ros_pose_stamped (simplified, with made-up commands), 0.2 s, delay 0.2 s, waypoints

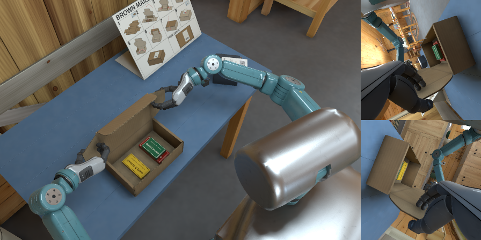R 605 -131 997, 76 49 -43, -54 84 0, 36, tips 15 19 125, 21 69 125, 4 72 126. L 605 156 998, 76 -49 -43, 55 84 0, 33, tips 15 -21 125, 21 -68 126, 4 -70 126. Base. Camera 119 324 1823, 36 -44 -82, -74 -67 3
right_pose: {position: {x: 0.6052, y: -0.1310, z: 0.9969}, orientation: {x: -0.238, y: 0.810, z: 0.149, w: 0.515}}
right_gripper: {position: 0.0361}
right_thumb: {thumb_x: 0.0151, thumb_y: 0.0194, thumb_z: 0.1250}
right_index: {index_x: 0.0209, index_y: 0.0691, index_z: 0.1255}
right_middle: {middle_x: 0.0040, middle_y: 0.0717, middle_z: 0.1258}
left_pose: {position: {x: 0.6053, y: 0.1565, z: 0.9979}, orientation: {x: 0.240, y: 0.809, z: -0.152, w: 0.514}}
left_gripper: {position: 0.0329}
left_thumb: {thumb_x: 0.0151, thumb_y: -0.0214, thumb_z: 0.1249}
left_index: {index_x: 0.0213, index_y: -0.0685, index_z: 0.1255}
left_middle: {middle_x: 0.0038, middle_y: -0.0701, middle_z: 0.1256}
base: {forward: 0.0000, left: 0.0000, turn_left: 0.000}

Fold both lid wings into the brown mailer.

right_pose: {position: {x: 0.5953, y: -0.1291, z: 0.9969}, orientation: {x: -0.172, y: 0.827, z: 0.108, w: 0.525}}
right_gripper: {position: 0.0105}
right_thumb: {thumb_x: 0.0164, thumb_y: 0.0384, thumb_z: 0.1202}
right_index: {index_x: 0.0209, index_y: 0.0580, index_z: 0.1223}
right_middle: {middle_x: 0.0040, middle_y: 0.0660, middle_z: 0.1230}
left_pose: {position: {x: 0.5967, y: 0.1541, z: 0.9979}, orientation: {x: 0.174, y: 0.824, z: -0.110, w: 0.527}}
left_gripper: {position: 0.0039}
left_thumb: {thumb_x: 0.0173, thumb_y: -0.0426, thumb_z: 0.1191}
left_index: {index_x: 0.0201, index_y: -0.0563, index_z: 0.1216}
left_middle: {middle_x: 0.0039, middle_y: -0.0637, middle_z: 0.1227}
base: {forward: 0.0001, left: 0.0000, turn_left: 0.000}
